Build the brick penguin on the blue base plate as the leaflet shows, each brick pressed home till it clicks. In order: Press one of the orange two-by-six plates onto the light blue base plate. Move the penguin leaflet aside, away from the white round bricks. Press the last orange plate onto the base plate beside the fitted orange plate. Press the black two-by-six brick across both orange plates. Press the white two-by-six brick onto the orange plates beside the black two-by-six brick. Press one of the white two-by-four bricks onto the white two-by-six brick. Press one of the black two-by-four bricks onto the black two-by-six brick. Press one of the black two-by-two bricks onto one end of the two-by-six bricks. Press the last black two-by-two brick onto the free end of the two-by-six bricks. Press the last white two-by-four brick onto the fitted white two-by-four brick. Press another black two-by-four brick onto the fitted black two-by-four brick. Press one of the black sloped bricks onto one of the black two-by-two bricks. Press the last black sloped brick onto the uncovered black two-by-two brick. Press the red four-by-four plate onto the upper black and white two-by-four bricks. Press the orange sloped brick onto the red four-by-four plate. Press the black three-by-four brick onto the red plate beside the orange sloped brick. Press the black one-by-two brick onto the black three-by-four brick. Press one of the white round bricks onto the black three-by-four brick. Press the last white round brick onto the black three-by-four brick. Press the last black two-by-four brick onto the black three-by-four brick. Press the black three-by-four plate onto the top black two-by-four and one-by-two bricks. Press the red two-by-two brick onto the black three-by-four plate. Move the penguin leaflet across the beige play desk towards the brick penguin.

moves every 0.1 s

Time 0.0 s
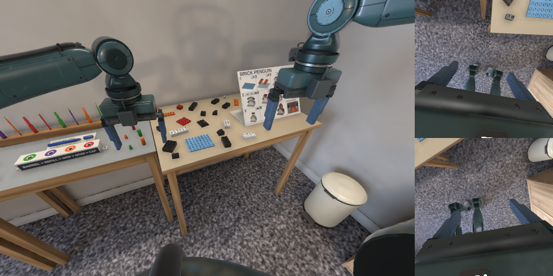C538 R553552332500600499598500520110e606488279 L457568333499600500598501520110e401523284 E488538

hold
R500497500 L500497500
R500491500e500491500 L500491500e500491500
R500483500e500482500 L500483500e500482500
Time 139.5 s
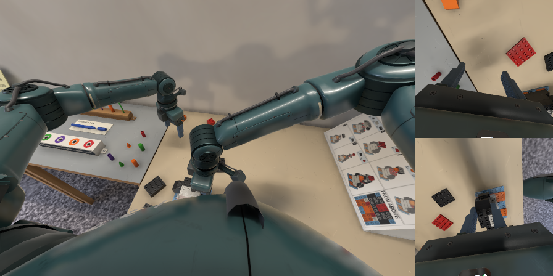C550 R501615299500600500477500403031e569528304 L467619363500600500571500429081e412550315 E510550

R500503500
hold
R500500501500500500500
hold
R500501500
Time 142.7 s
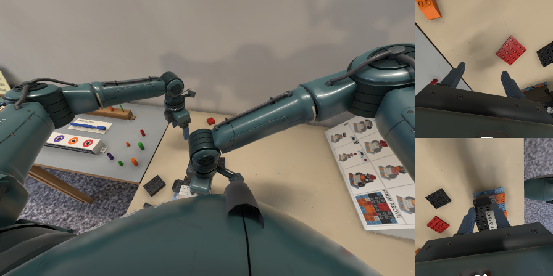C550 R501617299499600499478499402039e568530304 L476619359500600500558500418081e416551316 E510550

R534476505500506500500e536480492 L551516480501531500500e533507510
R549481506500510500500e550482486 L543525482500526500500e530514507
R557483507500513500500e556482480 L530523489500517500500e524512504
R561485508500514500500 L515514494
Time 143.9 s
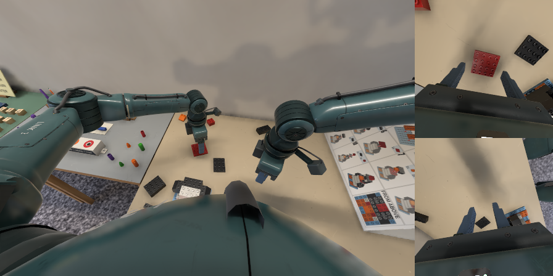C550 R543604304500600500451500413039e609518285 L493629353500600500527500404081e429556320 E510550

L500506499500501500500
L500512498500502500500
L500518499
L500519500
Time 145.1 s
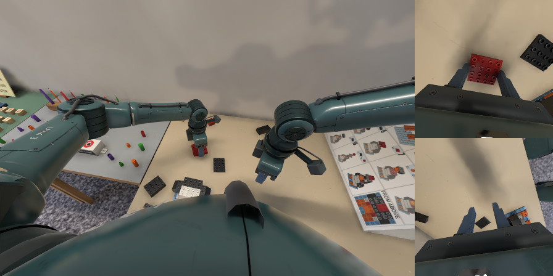C550 R543604304500600500451500413039e609518285 L493638352500600500526500403064e430560319 E510550

L500500500500500500460
L500500500500500500490
L500499500500500500490
L500495500500500500490
L500489500
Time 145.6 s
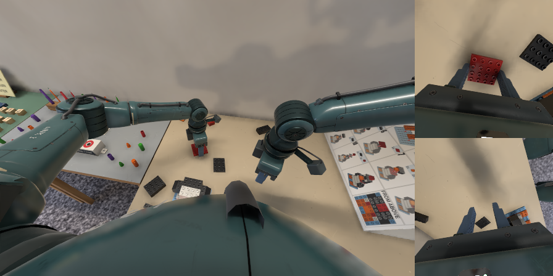C550 R543604304500600500451500413039e609518285 L493637352500600500526500403063e430560319 E510550

L500483500
L500481500
L500487500
L500495500
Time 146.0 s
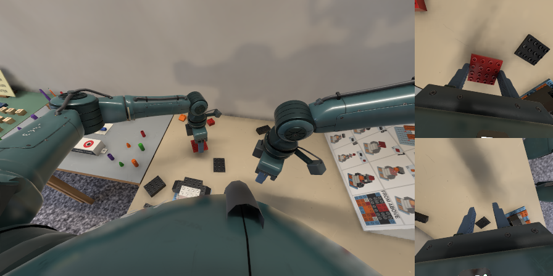C550 R543604304500600500451500413039e609518286 L493631352500600500526500403063e429557319 E510550

hold
hold
L499486492
L498472482e487484501
L498464471
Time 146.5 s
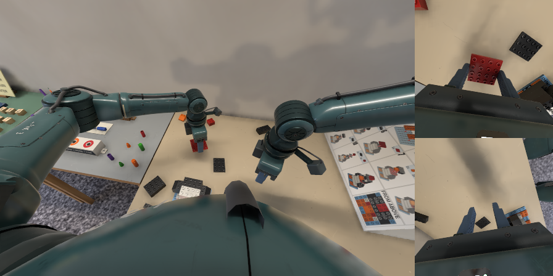C550 R542604304500600500451500413039e609518285 L493627350500600500526500403063e426554319 E510550

L497465461
L497473453500503501500
L496481449500507501500
L496491446499515500500
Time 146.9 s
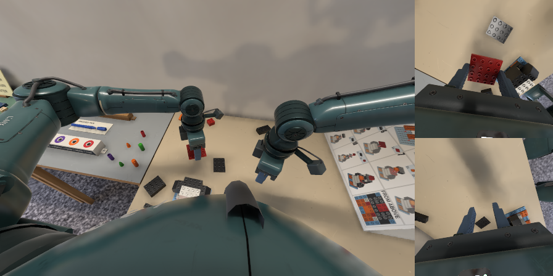C550 R543604304500600500451500413039e609518285 L492614333500600501523501403063e418549318 E510550

L496497445499523500500e492498497
L495499444499527500500
L495499447498526501500
L497507461498518501500
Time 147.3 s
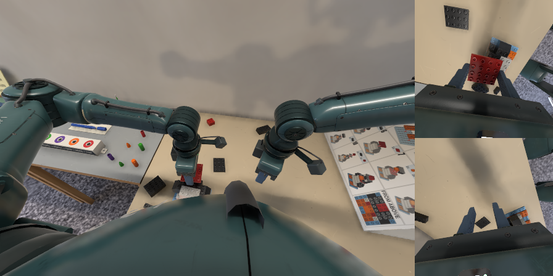C550 R543604304500600500451500413039e609518285 L489611307500600500486500401063e416549317 E510550

L498515477499509500500
L499514489500504500500
L500509497500501500500
hold
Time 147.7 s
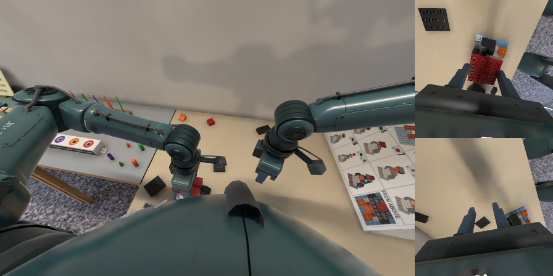C550 R543604304500600500451500413039e609518285 L489616301499600500477500403063e417552316 E510550

hold
L500500500
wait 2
L499503501
L499507502499500500500
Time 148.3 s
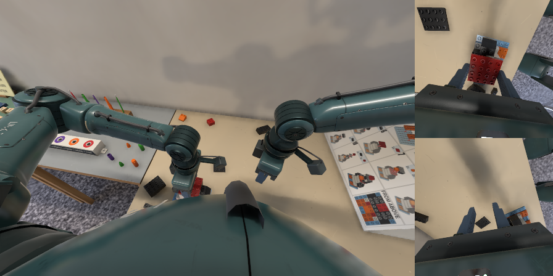C550 R543604304500600500451500413039e609518285 L489617301500600499477499403063e416553316 E510550

L499508502
L499506501
L500503500
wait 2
L500506500
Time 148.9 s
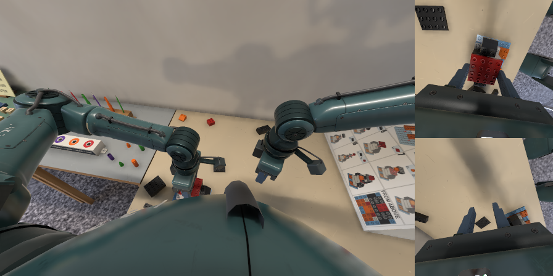C550 R543604304500600500451500413039e609518285 L488619301500600499477499403063e416554316 E510550

L500509500501500499500
L500509500
hold
hold
hold
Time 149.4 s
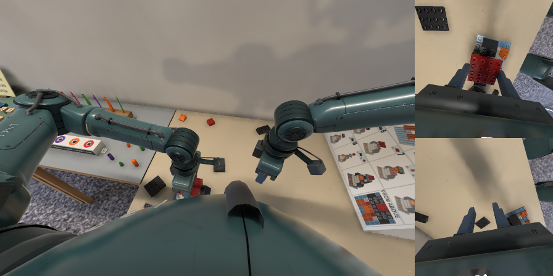C550 R543604304500600500451500413039e609518286 L489620302500600500477500403063e416554316 E510550

L500505500
L500501500499500500510
L500500500499500500508
L500500500500500500500
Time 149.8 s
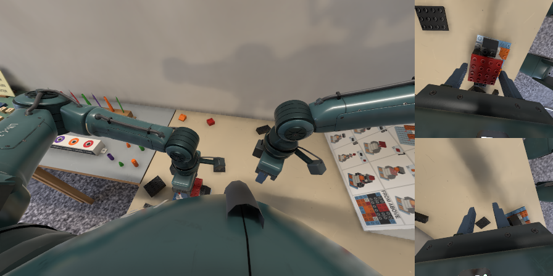C550 R542604304500600500451500413039e609518285 L488619301500600499477499403071e416554316 E510550

hold
L500498500
L500492500
L500485500
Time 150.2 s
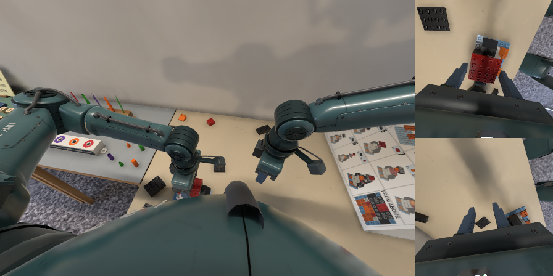C550 R543604304500600500451500413039e609518285 L488617301500600499477499403071e416553316 E510550

L500488500
hold
hold
L500501500500500500467
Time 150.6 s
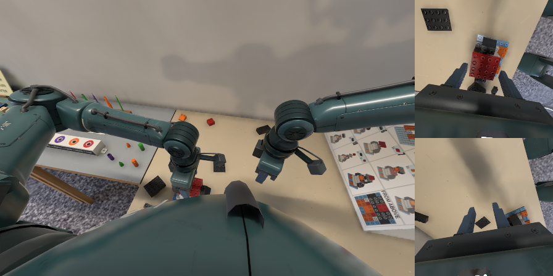C550 R543604304500600500451500413039e609518285 L488615301500600499477499403071e416552316 E510550

hold
hold
hold
hold
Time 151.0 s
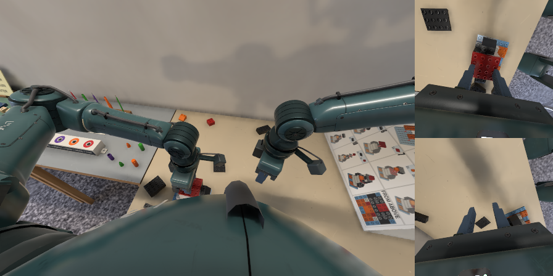C550 R543604304500600500451500413039e609518285 L488615301500600499477499403038e416552316 E510550

hold
hold
L500504500
L500509500501500500500
L500511500504500500500
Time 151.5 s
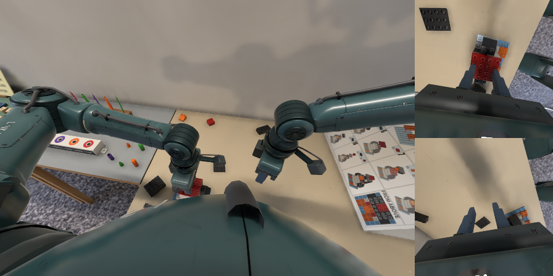C550 R543604304500600500451500413039e609518285 L488617301500600500477500403038e416553316 E510550

L501510501506500499500
L501514501505500499500
L501516501
L501516501498500501500
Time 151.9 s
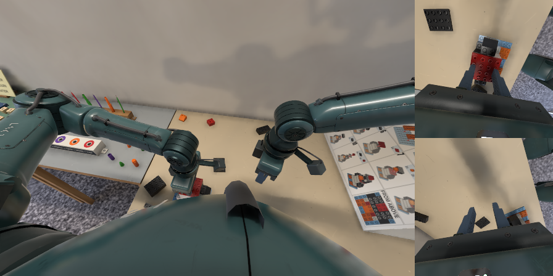C550 R543604304500600500451500413039e609518286 L489618302501600506477506403038e416554317 E510550

L501516500494500502500e503503501
L500515500491500502500
L500515500491500502500
L500515499494500501500
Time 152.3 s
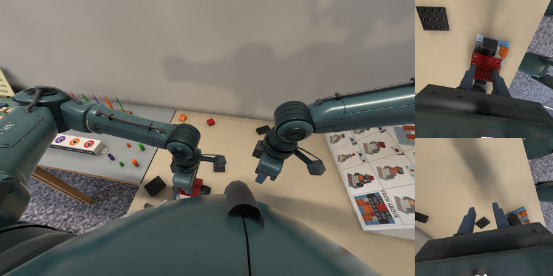C550 R543604304500600500451500413039e609519286 L489618302499600497477497403037e417553317 E510550

hold
L500515498500500500500
L500515497503500500500
L500514498502500500500
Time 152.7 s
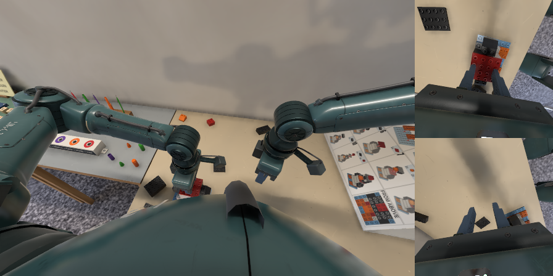C550 R543604304500600500451500413039e609519286 L489618302500600501477501403037e417553317 E510550

L501513499
L500508499
L500503499
L500502499
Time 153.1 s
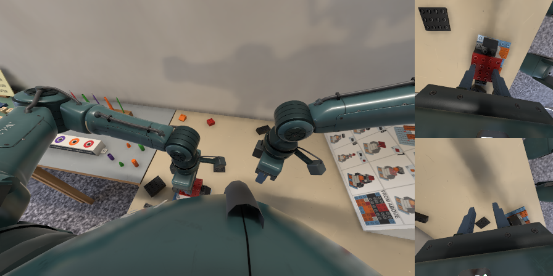C550 R543604304500600500451500413039e609518286 L489618302500600500477500403038e416553316 E510550

hold
L500502499500500500500
hold
L500500499
L500490499
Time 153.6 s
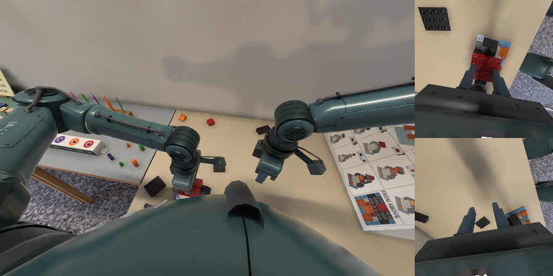C550 R543604304500600500451500413039e609518285 L489618301500600500477500403038e416553316 E510550

L499479502
L497480517500497499500
L494489534500494498511
L491499548499488496500
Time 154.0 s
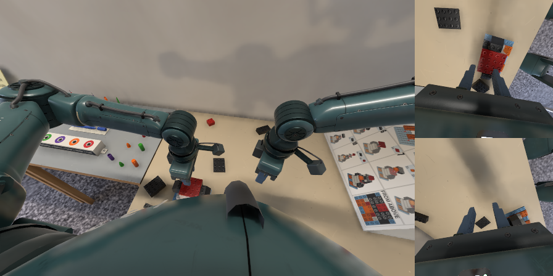C550 R542604304500600500451500413039e609518286 L488611306500600500480501402038e413549316 E510550

L491505556499483494500
L490508559500479493500e486499492
L490510559501476493500
L490510560502474492500
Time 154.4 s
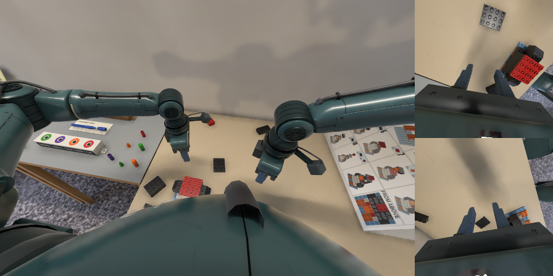C550 R543604304500600500451500413039e609518285 L483614333510600501511500401049e407548312 E510550

L490510560502473491500
L489509561503472491500
L490509560505472492500
L491509560506472493500e508504504
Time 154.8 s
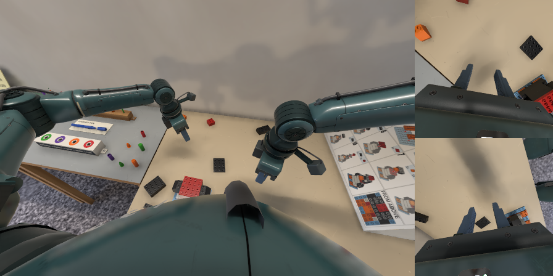C550 R543604304500600500451500413039e609518285 L479618358520597511549500413049e407552311 E510550

L490509561506472493500
L490509561506474493500
L489510560506477494500
L489511560506480496500
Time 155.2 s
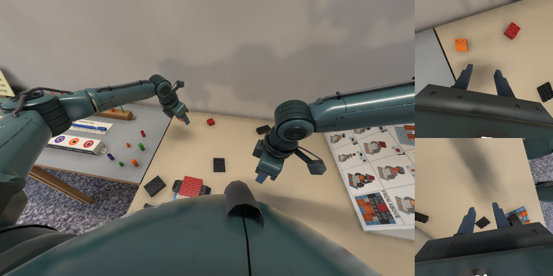C550 R543604304500600500451500413039e609518285 L474621384522594527578500437049e414555315 E510550

L490512557505483498500
L493515545504489499500
L495516530503495499500
L498512515
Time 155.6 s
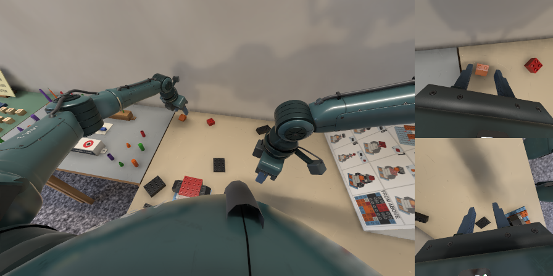C550 R542604304500600500451500413039e609518285 L470627404519592535587500451049e428559319 E510550

hold
L502500500500500500500
hold
L501501500
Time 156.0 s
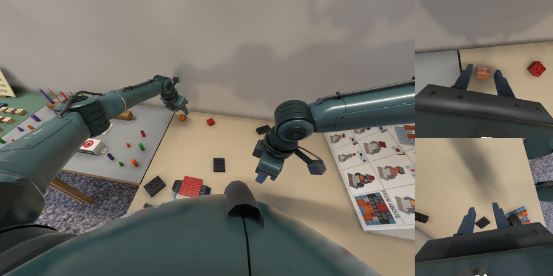C550 R543604304500600500451500413039e609518285 L470628405520592535587500451049e431559319 E510550

L502506500
L503511500
L502514500
L501515500
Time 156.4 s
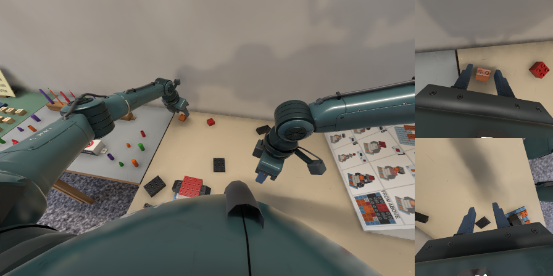C550 R542604304500600500451500413039e609518285 L471632405520592535587500451049e433561319 E510550

L500512499
L500507500
L500503500
hold
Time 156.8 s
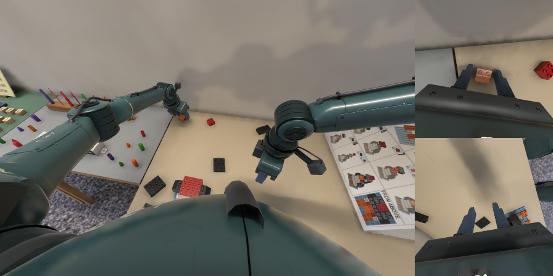C550 R543604304500600500451500413039e609518285 L471635405520592535587500451049e435563319 E510550

hold
L500500500500499500460
L500500500500499500460
L500500500500500500460
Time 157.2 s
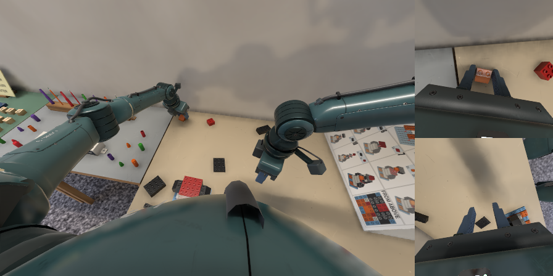C550 R543604304500600500451500413039e609518285 L471636405519591535588500452033e435563319 E510550

L500500500500501500462
hold
hold
L500499500
L500495500
